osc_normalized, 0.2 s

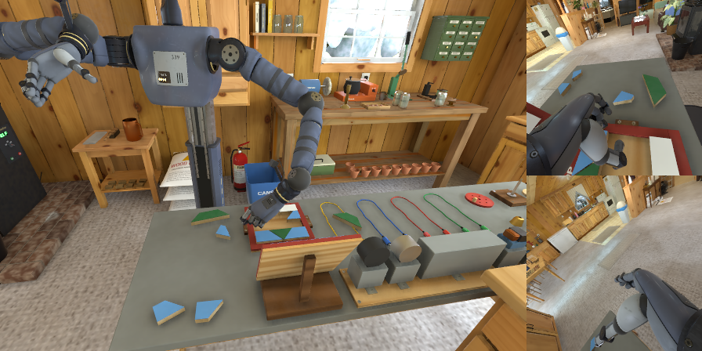R 530 -55 1310, 53 67 -52, 71 -69 -17, 96, tips 15 -12 123, 21 106 124, 4 106 125, -13 107 122, -28 104 102. L 386 351 856, -28 -29 -92, -71 70 -1, 34, tips 16 -13 110, 15 -81 111, 6 -43 74, -10 -41 65, -22 -39 59. Base. Camera 1040 457 1428, -85 -10 -51, -13 99 2

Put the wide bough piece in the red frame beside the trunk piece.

[0.000, 0.000, 0.000, 0.000, 0.000, 0.000, -1.00, 0.000, 0.000, 0.000, 0.000, 0.000, 0.000, 0.000, 0.000, 0.000, 0.000, 0.000, 0.000, 0.000, 0.000, 0.000, -0.049, -0.185, 0.000, 0.003, -0.004, -0.498, 0.29, 0.000, 0.000, 0.000, 0.000, 0.000, 0.000, 0.000, 0.000, 0.000, 0.000, 0.000, 0.000, 0.000, 0.000, 0.000, 0.000, 0.000, 0.000]
